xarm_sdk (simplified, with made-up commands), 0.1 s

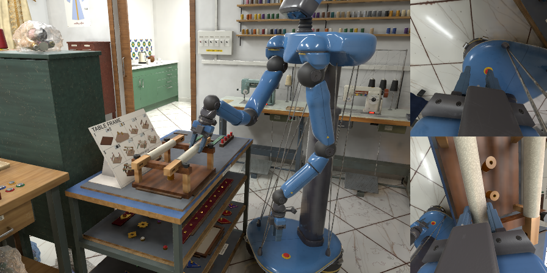R 582 162 937, 34 7 -94, 84 -48 27, 37. L 176 213 457, 0 0 -100, 0 -100 0, 38. Base. Camera 711 1542 1436, -12 -95 -30, -99 12 0
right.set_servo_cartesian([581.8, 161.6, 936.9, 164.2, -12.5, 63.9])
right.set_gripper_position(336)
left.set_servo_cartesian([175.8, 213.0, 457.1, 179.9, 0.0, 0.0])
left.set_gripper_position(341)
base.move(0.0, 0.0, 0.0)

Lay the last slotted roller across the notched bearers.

right.set_servo_cartesian([581.7, 161.5, 935.5, 163.7, -14.3, 64.0])
right.set_gripper_position(0)
left.set_servo_cartesian([175.1, 213.0, 457.6, 180.0, -0.1, 0.0])
